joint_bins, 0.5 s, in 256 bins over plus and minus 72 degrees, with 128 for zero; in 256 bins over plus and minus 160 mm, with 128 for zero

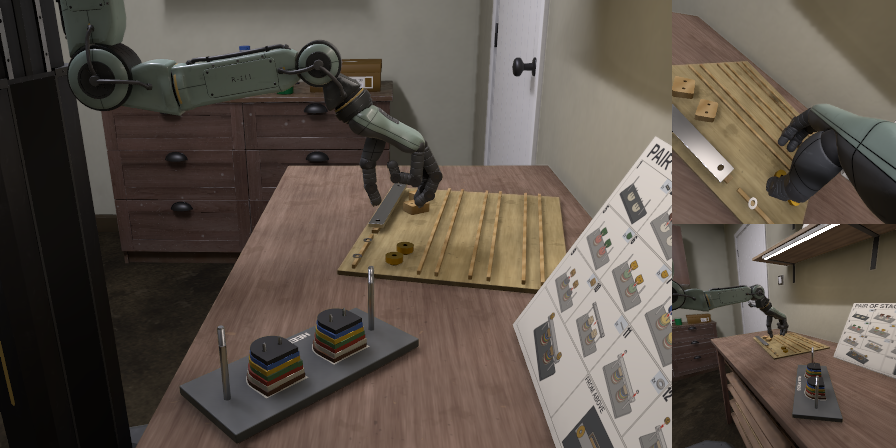R joints -16 -5 103 -3 -61 3, 533 138 98, 2 -2 -100, 98 22 2, 55, tips 20 19 149, 30 93 150, 8 94 149, -13 48 79. Torso joints 826. Base. Camera 737 -924 452, -27 90 -35, 96 28 -2

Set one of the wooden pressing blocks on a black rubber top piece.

99 139 116 89 113 197 122 128 128 128 128 128 128 128 128 128 128 128 128 128 128 128 128
